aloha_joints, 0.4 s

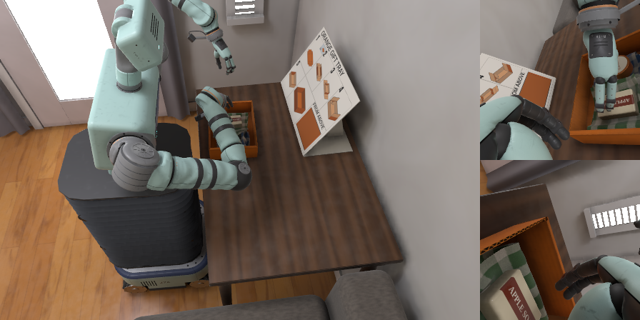R joints 73 7 -71 109 53 -89 36, 350 192 78, 46 0 -89, -1 100 0, 61, tips 12 3 104, 18 76 105, 3 76 106. L joints 58 131 -64 139 143 -33 -35, 340 330 178, 0 0 -100, -67 74 0, 32, tips 12 -17 105, 18 -62 106, 3 -61 106. Torso joints 181. Base. Camera 316 -791 1063, 4 61 -79, 100 -8 -1
[1.018, 2.292, -1.120, 2.433, 2.496, -0.571, -0.615, 0.39, 0.012, -0.017, 0.105, 0.018, -0.062, 0.106, 0.003, -0.061, 0.106, 1.275, 0.116, -1.240, 1.895, 0.927, -1.552, 0.634, 0.75, 0.012, 0.003, 0.104, 0.018, 0.076, 0.105, 0.003, 0.076, 0.106, 0.181, 0.000, 0.000, 0.000]

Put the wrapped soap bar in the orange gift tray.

[1.018, 2.292, -1.119, 2.434, 2.495, -0.571, -0.613, 0.40, 0.012, -0.017, 0.105, 0.018, -0.062, 0.106, 0.003, -0.061, 0.106, 1.308, 0.184, -1.143, 2.012, 1.088, -1.692, 0.743, 0.76, 0.012, 0.002, 0.104, 0.018, 0.076, 0.105, 0.003, 0.076, 0.106, 0.181, 0.000, 0.000, 0.000]
